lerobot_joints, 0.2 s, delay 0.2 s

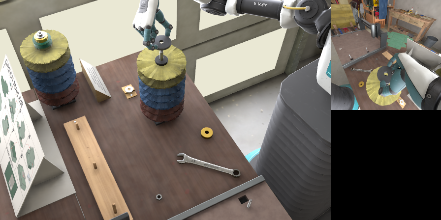R joints 52 63 98 104 -102 14, 455 -373 354, -21 46 -86, 91 42 0, 32, tips 16 15 109, 16 79 108, 6 45 63, -10 43 56, -22 42 51. Torso joints 271. Base. Camera 942 383 1242, -32 -49 -81, -83 55 0
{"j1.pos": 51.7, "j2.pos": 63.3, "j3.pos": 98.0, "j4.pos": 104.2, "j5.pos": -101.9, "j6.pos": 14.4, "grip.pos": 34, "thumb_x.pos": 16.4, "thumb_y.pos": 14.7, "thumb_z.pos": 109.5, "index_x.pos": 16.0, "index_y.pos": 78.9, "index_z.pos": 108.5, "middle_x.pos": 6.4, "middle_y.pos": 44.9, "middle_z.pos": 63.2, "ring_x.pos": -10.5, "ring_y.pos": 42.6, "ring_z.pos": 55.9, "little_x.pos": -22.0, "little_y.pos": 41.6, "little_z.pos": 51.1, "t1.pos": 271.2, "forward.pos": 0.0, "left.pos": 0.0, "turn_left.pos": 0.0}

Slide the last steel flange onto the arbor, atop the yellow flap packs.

{"j1.pos": 48.5, "j2.pos": 64.6, "j3.pos": 98.5, "j4.pos": 104.8, "j5.pos": -99.2, "j6.pos": 12.1, "grip.pos": 18, "thumb_x.pos": 18.0, "thumb_y.pos": 34.3, "thumb_z.pos": 103.6, "index_x.pos": 18.7, "index_y.pos": 60.7, "index_z.pos": 102.2, "middle_x.pos": 6.4, "middle_y.pos": 44.9, "middle_z.pos": 63.5, "ring_x.pos": -10.2, "ring_y.pos": 42.9, "ring_z.pos": 56.2, "little_x.pos": -21.4, "little_y.pos": 41.6, "little_z.pos": 51.5, "t1.pos": 271.2, "forward.pos": 0.0, "left.pos": 0.2, "turn_left.pos": 0.0}
